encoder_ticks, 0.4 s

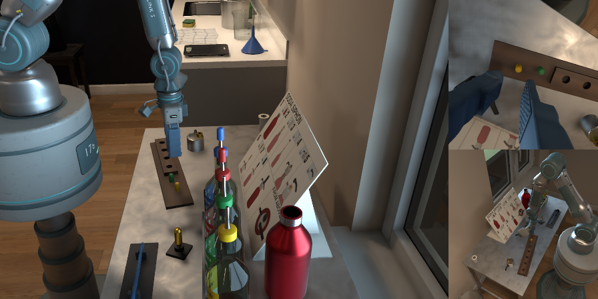R joints -1 35 135 -2 10 -15, 397 5 148, -1 0 -100, -30 96 0, 27. Torso joints 306. Base. Camera 582 -978 707, -4 87 -50, 100 3 -1
2038,2450,3587,2030,2160,1879,27,306,0,0,2048

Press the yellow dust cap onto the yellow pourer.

2036,2582,3561,2014,2051,1899,27,306,0,0,2048
